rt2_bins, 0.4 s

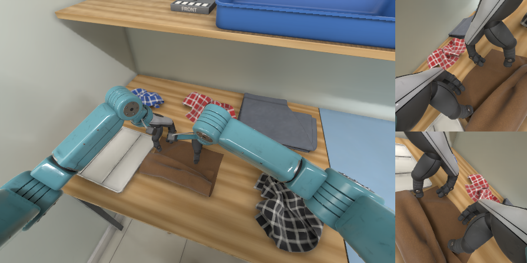R 490 65 833, -21 10 -97, 97 10 -20, 51, tips 15 14 124, 21 80 125, 4 80 125. L 511 180 833, -23 -2 -97, -89 41 20, 38, tips 15 -20 125, 21 -73 125, 4 -73 125. Base. Head 9 49. Camera 159 12 1324, 65 10 -75, 15 -99 0

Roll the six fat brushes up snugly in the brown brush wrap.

0 131 128 125 134 114 115 119 128 128 128 128 128 128 128 128 128 131 127 125 119 118 140 154 128 128 128 128 128 128 128 128 128 128 128 128 128 128
